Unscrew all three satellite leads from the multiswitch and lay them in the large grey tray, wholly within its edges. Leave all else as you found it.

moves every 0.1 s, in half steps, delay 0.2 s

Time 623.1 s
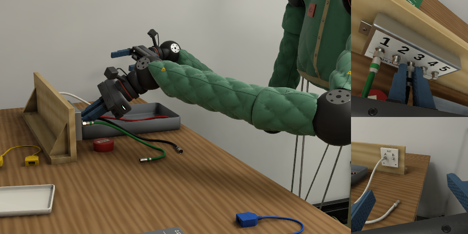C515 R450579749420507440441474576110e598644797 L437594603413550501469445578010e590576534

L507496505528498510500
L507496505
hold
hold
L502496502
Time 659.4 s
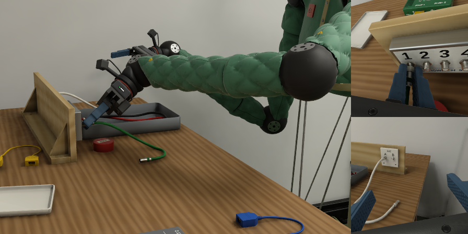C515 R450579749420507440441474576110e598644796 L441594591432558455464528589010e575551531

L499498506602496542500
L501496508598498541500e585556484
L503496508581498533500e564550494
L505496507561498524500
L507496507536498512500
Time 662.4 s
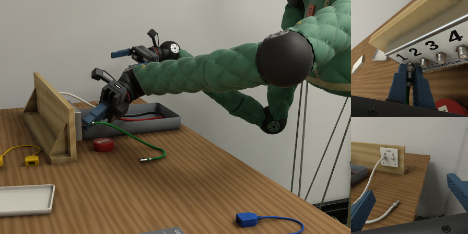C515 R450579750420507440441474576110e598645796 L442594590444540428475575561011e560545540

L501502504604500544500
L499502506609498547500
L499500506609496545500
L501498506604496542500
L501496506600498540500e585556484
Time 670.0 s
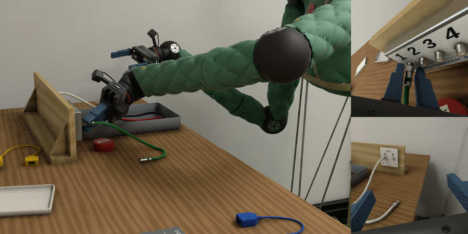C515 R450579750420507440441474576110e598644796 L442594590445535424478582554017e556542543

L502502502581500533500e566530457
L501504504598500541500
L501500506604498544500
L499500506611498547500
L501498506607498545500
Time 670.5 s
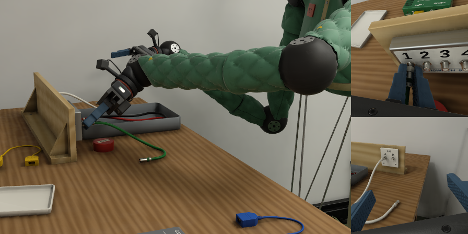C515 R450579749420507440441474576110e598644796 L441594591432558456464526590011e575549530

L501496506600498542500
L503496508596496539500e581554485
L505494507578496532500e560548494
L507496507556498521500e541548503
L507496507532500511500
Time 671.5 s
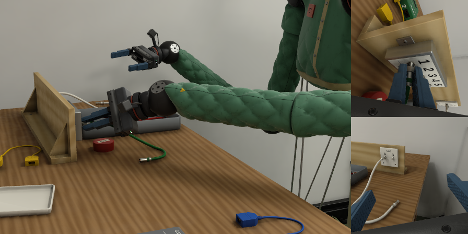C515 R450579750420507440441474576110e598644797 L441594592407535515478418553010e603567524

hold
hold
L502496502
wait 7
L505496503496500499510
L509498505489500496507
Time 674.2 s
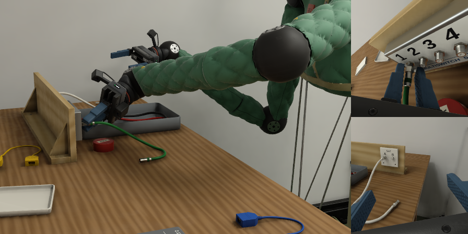C515 R450579750420507440441474576110e598644796 L442594590445535424478582553017e555541543

L500498500509500505500
L500498502522500509500
L500502502550500520500e536518474
L501502504577500534500
L501502504596500541500
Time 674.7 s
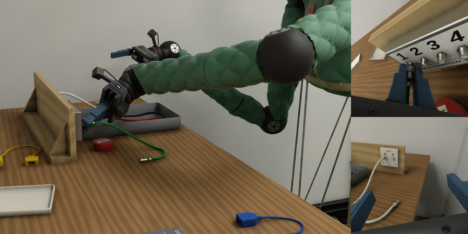C515 R450579750420507440441474576110e598644796 L442594590443544431473569566011e559542540

L499502504605500546500
L499500506609498547500
L499498506611498547500
L499496506606496543500
L501496506598496539500e583556484
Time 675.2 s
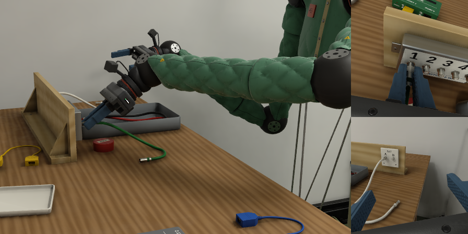C515 R450579749420507440441474576110e598645796 L441594591420558485464474590011e587554526

L503494506578498532500e560546494
L505496505557498523500
L507496505535498513500
hold
hold
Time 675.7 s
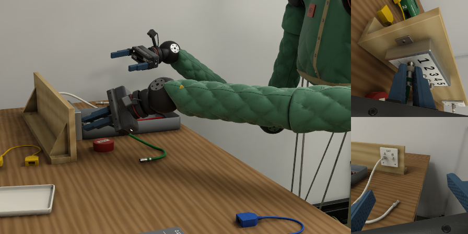C515 R449579750420507441441474576110e598644797 L441594592407535515478419554010e603566524

hold
L502496502500500500500
hold
hold
hold
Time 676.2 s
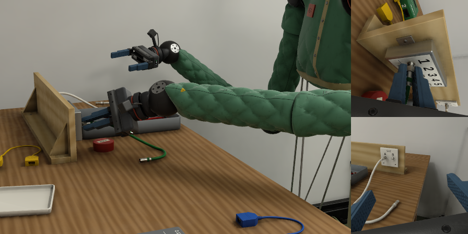C515 R450579749420507440441474576110e598644796 L441594592407534515478418553010e603566524

L502496502
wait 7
L502496502500500500510
L505496503496500499507
L509498505489498496500
L511500504470498489500
L509500505446498481500
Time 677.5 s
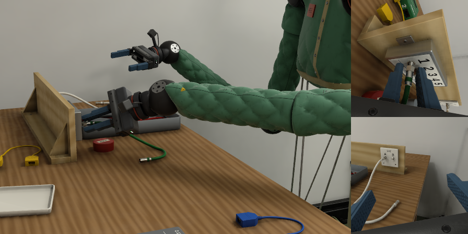C515 R450579749420507440441474576110e598644796 L442594592408536513477420556017e602565523

L506498501422498470500
L506500501405498463500
L504496499394498457500
L504496497389498453500
L501494496389498451500
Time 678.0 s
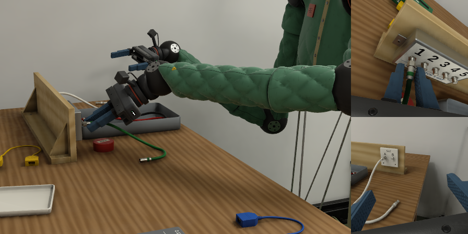C515 R450579750420507441441474576110e598644796 L443595592421556477463484591017e585552526

L499494494390498449500
L495492495397496452500
L493492495412496460500
L495494497443496475500
hold
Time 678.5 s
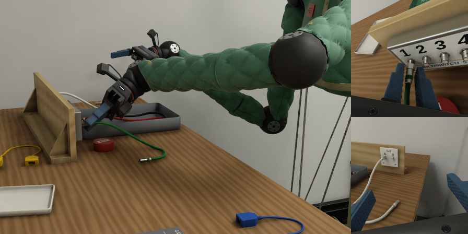C515 R449579750420507440441474576110e598644796 L442594590443539428475576561017e558541541

L504496499
L504496499500500500500
L502498500502500500483
L500498502509500503500
L500498502522500509500
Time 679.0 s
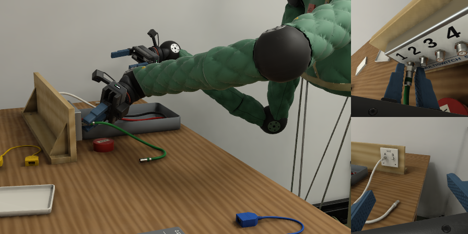C515 R450579750420507440441474576110e598644796 L442594590445535424478582553017e555541543

L501500504550500520500e535518476
L501500504576500532500
L501502504598500541500
L501500506605500546500
L499498506607498545500
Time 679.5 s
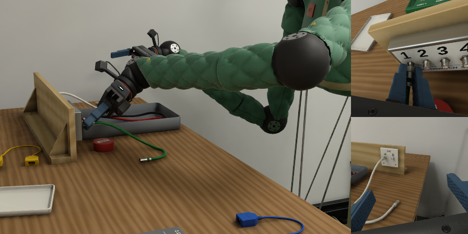C515 R450579749420507440441474576110e598644796 L442594591435556449466537586011e569546533

L499498506607496545500
L501496508604496544500
L503494506596496539500e580552483
L503494508581498533500
L507494507560498522500e543548503
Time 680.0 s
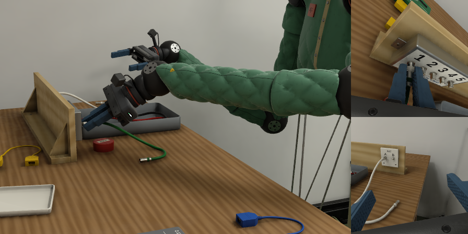C515 R450579749420507440441474576110e598644797 L441594592412548503470440574010e596559523

L507496507535498513500e521532507
Le505516505
hold
L507496505
L502496502500500500500
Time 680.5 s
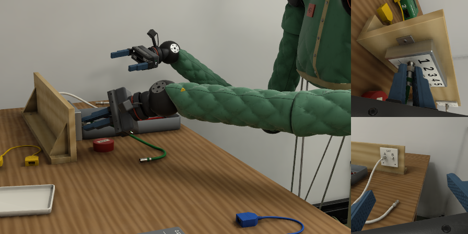C515 R450579750420507440441474576110e598644797 L441594592407534514478418553010e603566524

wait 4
L502496502
hold
hold
hold
L507496503496500499510
L509498505489500496507
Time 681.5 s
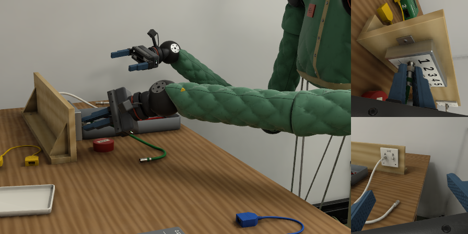C515 R450579749420507440441474576110e598644796 L441594592407535515478418553010e603566524

L511498504470498489500
L509498503448498480500
L507498503422498470500
L506500501403498463500
L506498499394498457500
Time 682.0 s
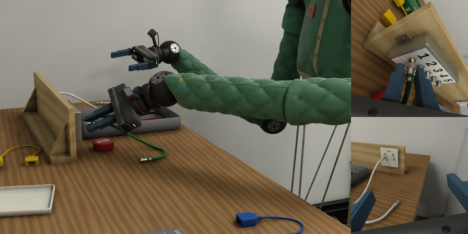C515 R450579749420507441441474576110e598644796 L443594592413549498468446578017e595557523

L505496495391498453500
L501494496387498452500
L497494494388498450500
L495492495399496454500
L493492495414496459500
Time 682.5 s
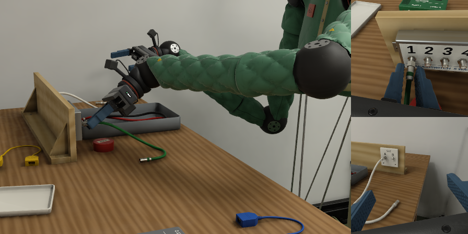C515 R450579749420507440441474576110e598644796 L443595591435551443467548581017e567545534

L495494497445496473500
L500494498476496490500
L504496499496498499500
hold
L502498500502500500483
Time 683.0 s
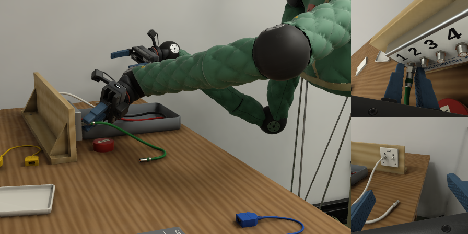C515 R450579750420507440441474576110e598644796 L442593590445534424478582553017e555540543

L500500500509500505500
L500500502522500509500e511508492
L500502502550500520500
L501502504576500532500
L501502504598500543500
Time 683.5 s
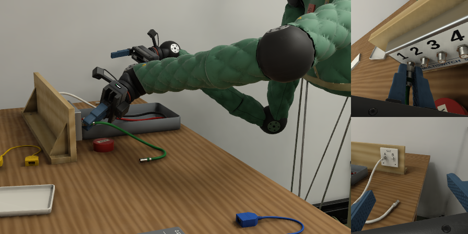C515 R450579750420507440441474576110e598644796 L442594590443544431473570566011e559541540

L499500504605498546500
L499500506609498547500e603544451
L499498506609496545500
L499496506604496544500
L501496506598496541500
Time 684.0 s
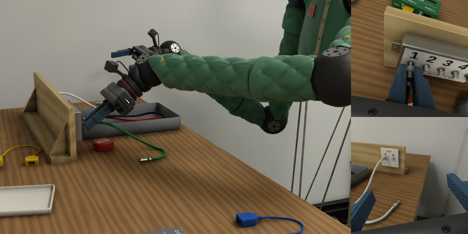C515 R450579749420507440441474576110e598644796 L442594592420558485464475590011e586552525

L503494506581498533500e566554493
L507494505558498523500
L507496507534498511500
L507496505513500504500
hold
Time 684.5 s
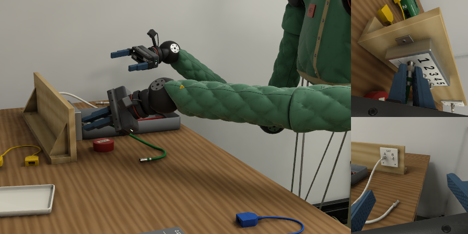C515 R449579750420507441441474576110e598644797 L441594592407535515478419554010e602565523

L507498505
L502496502
hold
hold
hold
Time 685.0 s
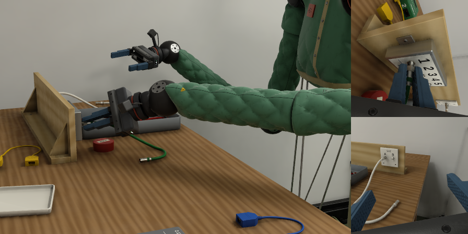C515 R450579749420507440441474576110e598644796 L441594592407535515478418553010e603565523

hold
L502496502
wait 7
L505496503496500499510
L509498505489498496507
L511498504470498489500
L511498504448498480500
L507498503422498472500
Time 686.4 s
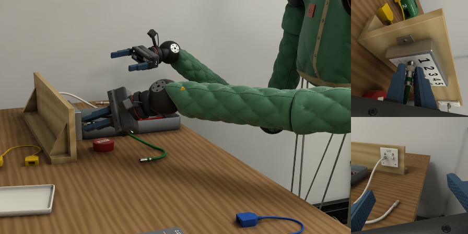C515 R450579749420507440441474576110e598644796 L442594593408538512476422558017e601563523

L506500501403498463500
L504498499394498457500
L504498497389498453500
L501496496386498450500
L499494494388498450500
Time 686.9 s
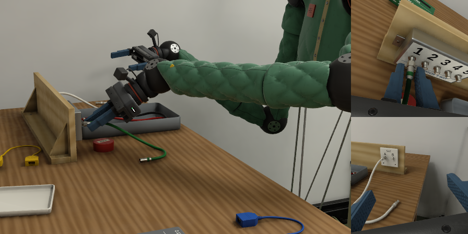C515 R450579750420507441441474576110e598644796 L443595592423557472462494592017e579549528

L495492493399496454500
L493492495412496458500
L495492497443496473500
L500494500
hold
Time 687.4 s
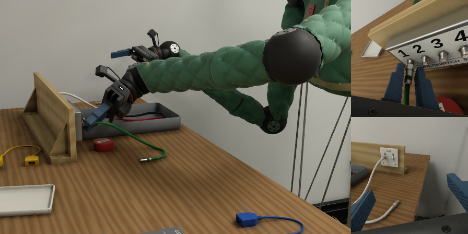C515 R449579750420507440441474576110e598644796 L442594590444537426477579557017e556540542

hold
L502498500511500504483
L500500502524500510500e511506492
L502500502552500522500
L501502504581500533500
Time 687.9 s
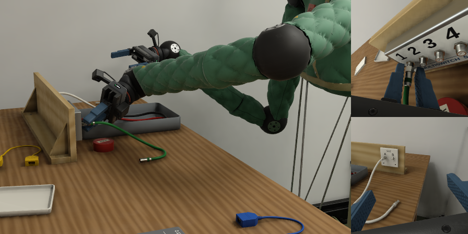C515 R450579750420507440441474576110e598644796 L442594590444537426477579557011e557540541

L501502504600500542500
L501500504607498545500
L499500506611498547500
L499498506609496545500
L501496508602496542500
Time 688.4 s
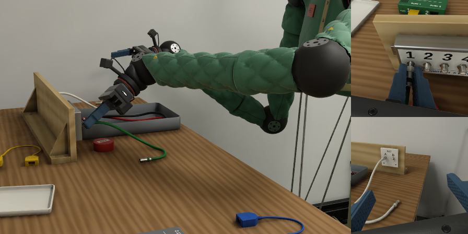C515 R450579749420507440441474576110e598644796 L442594591427560468463504593011e581550527

L501494508594496539500e579554485
L503494508580498531500e562550494
L507494507558500523500e543548503
L507496507532498511500
L507496507513500504500
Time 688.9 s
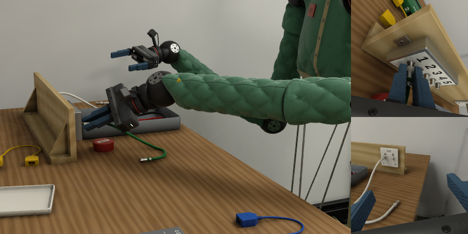C515 R450579750420507441441474576110e598644797 L441594592409539512475424561010e601564523

hold
hold
L502496502500500500500
hold
hold
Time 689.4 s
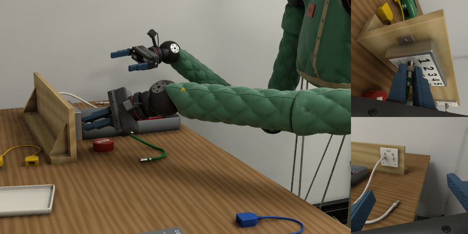C515 R450579749420507440441474576110e598644797 L441594592407534515478418553010e603565523

hold
L502496502
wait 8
L505496503496500499510
L509498505489500496507
L511498504470498489500
L509498505446498481500
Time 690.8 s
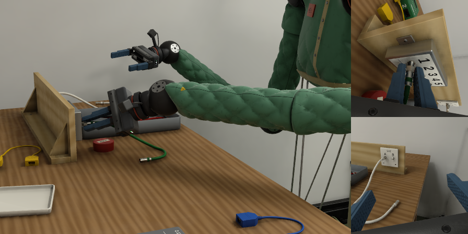C515 R450579749420507440441474576110e598644796 L442594592408536514477420556020e602564523

L507498503422498470500
L506500501405498463500
L506498499394498459500
L506498497391498455500
L501496496389498451500
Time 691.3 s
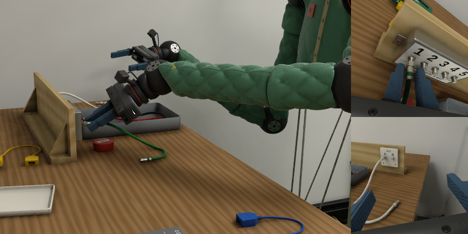C515 R450579750420507441441474576110e598644796 L444595592421556477463484591017e585550526

L497494494388498450500
L495492493399496454500
L493492495414494459500
L496492499443496473500
L500494500
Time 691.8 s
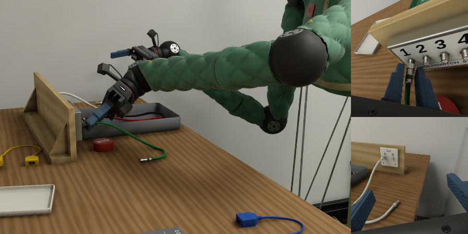C515 R449579750420507440441474576110e598644796 L442594590443540428475575561017e558540541

hold
hold
L502500500509498505483
L500502502524498510500
L500502502552500522500e538520473
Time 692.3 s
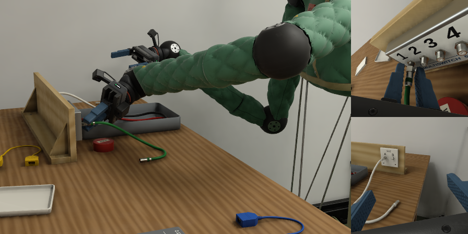C515 R450579750420507440441474576110e598644797 L442594590445536425477580555017e555540543

L499502504581502533500
L499502504598500541500
L499500506605500546500
L499498506609498547500
L499496506609498545500
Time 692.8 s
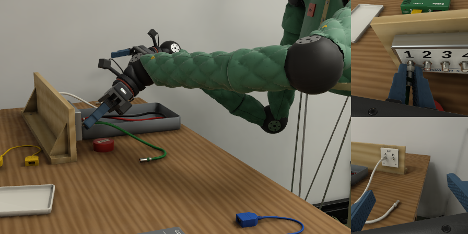C515 R450579749420507440441474576110e598644796 L442594591430560461463516592011e575547530

L499496506602496542500
L501494506594496539500e578552483
L503494506576496532500
L505494507561500524500
L507494505537500516500
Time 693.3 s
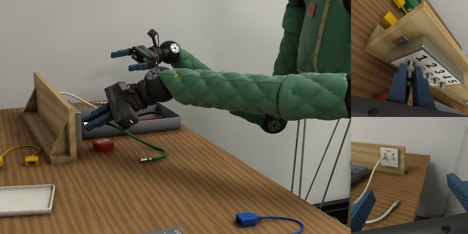C515 R449579750420507441441474576110e598644797 L441594592410543508472429565010e598560523

hold
hold
hold
L513494508496500499500
L527488514491500497500
